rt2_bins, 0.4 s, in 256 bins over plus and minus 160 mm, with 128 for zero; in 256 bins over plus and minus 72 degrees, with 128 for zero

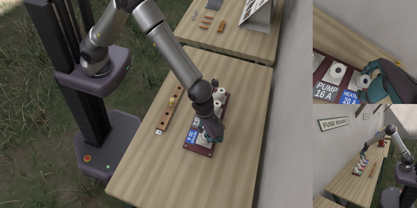R 598 -117 68, -23 4 -97, 95 -19 -23, 43, tips 15 18 124, 23 76 125, 6 76 126, -10 40 66, -21 39 59. Base. Camera 583 -614 848, -22 57 -79, 93 37 0

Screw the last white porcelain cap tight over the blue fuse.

0 129 128 129 127 128 213 141 128 128 128 128 128 128 128 128 128 128 128 128 128 128 128 128 128 128
